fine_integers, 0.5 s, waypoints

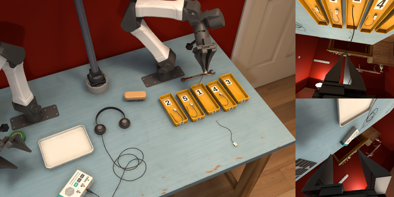R 316 -369 115, 61 55 -57, -23 81 53, 75. L 239 398 178, 78 -11 -62, 14 99 0, 9. Camera 1048 -201 1189, -58 25 -77, 39 92 0
31569,-36924,11525,-267,22918,7929,7500,23927,39766,17752,1584,22320,-762,889

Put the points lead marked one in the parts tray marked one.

31569,-36932,11531,-264,22916,7926,7500,24267,40046,13823,1620,22846,-693,592
